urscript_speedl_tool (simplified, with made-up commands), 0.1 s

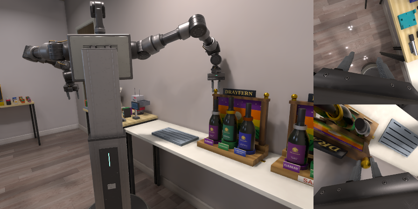R 403 175 1319, 0 100 0, -98 0 18, 26. L -728 234 1635, -5 94 34, 99 0 12, 66. Base. Camera 542, -1 19 98, 100 4 0

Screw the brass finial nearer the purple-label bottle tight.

right: speedl(in_tool([0.000, 0.000, 0.000, 0.00, -0.01, 1.99]), a=5)
right: rq_move(213)
left: speedl(in_tool([0.000, 0.000, 0.000, 0.00, 0.00, 0.00]), a=5)
left: rq_move(102)
set_base([0.000, 0.000, 0.00])
